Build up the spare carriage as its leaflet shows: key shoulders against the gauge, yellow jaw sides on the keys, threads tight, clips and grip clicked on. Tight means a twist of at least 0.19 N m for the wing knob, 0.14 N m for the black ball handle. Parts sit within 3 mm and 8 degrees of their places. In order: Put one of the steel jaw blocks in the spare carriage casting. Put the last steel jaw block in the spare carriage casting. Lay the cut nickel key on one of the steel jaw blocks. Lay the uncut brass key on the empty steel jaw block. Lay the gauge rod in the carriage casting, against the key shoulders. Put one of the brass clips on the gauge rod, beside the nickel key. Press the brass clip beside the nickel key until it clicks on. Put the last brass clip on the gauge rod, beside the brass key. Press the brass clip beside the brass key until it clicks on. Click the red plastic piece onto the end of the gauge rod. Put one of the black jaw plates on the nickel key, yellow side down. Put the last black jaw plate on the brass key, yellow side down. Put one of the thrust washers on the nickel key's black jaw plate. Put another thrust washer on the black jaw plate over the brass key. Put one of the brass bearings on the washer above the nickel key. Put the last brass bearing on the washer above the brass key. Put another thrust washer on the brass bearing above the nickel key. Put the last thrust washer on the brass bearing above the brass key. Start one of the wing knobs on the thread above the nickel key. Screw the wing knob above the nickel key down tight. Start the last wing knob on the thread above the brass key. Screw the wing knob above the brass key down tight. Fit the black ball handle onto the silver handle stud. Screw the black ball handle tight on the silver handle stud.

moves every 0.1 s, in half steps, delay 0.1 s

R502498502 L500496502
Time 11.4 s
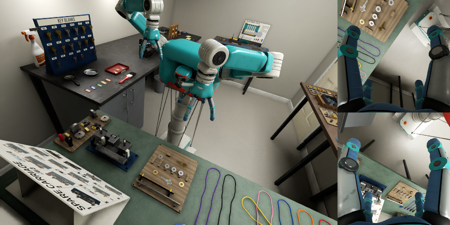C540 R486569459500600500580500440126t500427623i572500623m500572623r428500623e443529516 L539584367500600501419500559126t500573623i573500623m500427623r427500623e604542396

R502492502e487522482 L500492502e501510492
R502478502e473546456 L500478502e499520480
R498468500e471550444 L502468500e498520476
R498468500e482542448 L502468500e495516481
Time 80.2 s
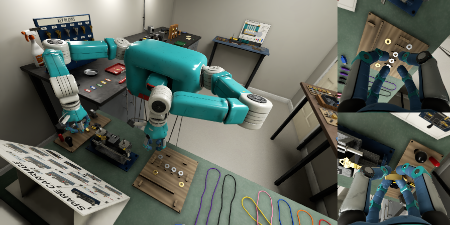C540 R422626366500600501431500572015t500485623i515500623m500514623r486500623e386570426 L503616345499600500426499567025t500519623i519500622m500481622r482500622e579562347

R606490451500438500500 L604494490500468498500r499500500e594484534
R608490451500436500500 L590498492502474500500
R608490451498436498500 L558508495502484500500
R606488451498438498500 L528516498500492498500
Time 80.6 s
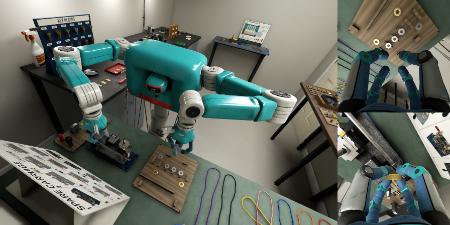C540 R448624354500600501404499526015t500485623i515500623m500514623r486500623e406570412 L529615343500600500411500545028t500521623i521500623m500480623r480500623e601560354

R594490455498442500500 L508512499
R581494461498450500500 L500502502500500500500
R553506478498468500500
R525516490498486500500
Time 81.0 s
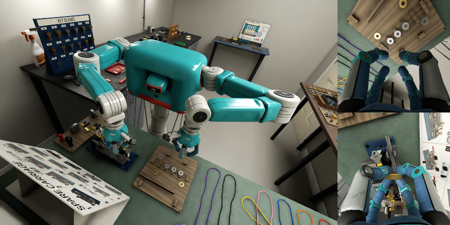C540 R469623344500600501401500484015t500485623i515500623m500514623r486500623e429570404 L533618342500600500409500542028t500521623i521500623m500480623r479500623e603561355

R506512497
hold
hold
hold
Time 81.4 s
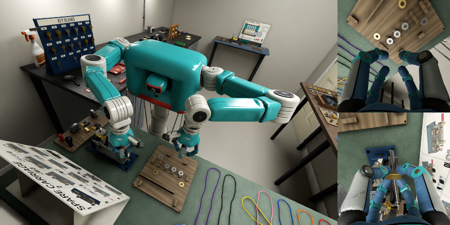C540 R472626342500600500403500478015t500485623i515500623m500514623r486500623e433571403 L533618342500600500409500542028t500521623i521500623m500480623r479500623e603560355

hold
R500498502
R500504502500494500500m501486492r512500494
R500512502500486500500
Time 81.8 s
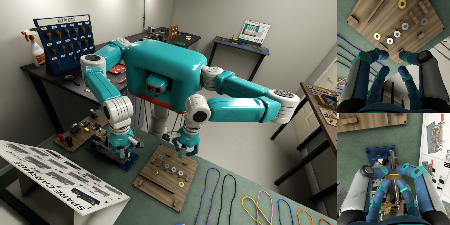C540 R472626342500600500403500478015t500485623i515500623m500514623r486500623e433571403 L533618342500600500409500542028t500521623i521500623m500480623r479500623e603560355

R500518502498484500500
R502518502498488500500m501487493
R500514502500492500500m501487493
R500510502m501487493
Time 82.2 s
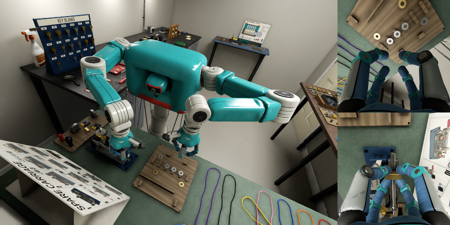C540 R472630342500600499405499467015t500485623i515500623m500514623r486500623e433573403 L533618342500600500409500542028t500521623i521500623m500480623r479500623e603560355

R500506502m501487493
Rm501487493
Rm501487493
Rm501487493
Rm501487493
Rt500504498i493500497m501493497r506500497
Rt500501500i499500500m500499500r501500500
